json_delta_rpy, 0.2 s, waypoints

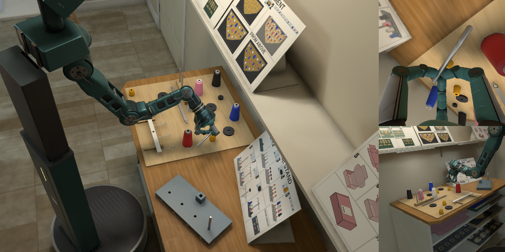R 519 -299 96, 28 -20 -94, 8 98 -18, 7, tips 0 -17 137, 8 4 137, -8 5 136. Base. Camera -397 -1073 1440, 48 48 -74, 74 -68 4

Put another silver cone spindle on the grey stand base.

{"arm": {"position": {"x": -18.3, "y": -27.8, "z": 15.5}, "rotation": {"roll": -3.0, "pitch": -6.3, "yaw": -6.3}, "grip": 0.00, "thumb": {"thumb_x": 0.0, "thumb_y": 4.5, "thumb_z": -1.9}, "index": {"index_x": -4.7, "index_y": -2.8, "index_z": -4.1}, "middle": {"middle_x": 3.9, "middle_y": -2.4, "middle_z": -3.3}}}
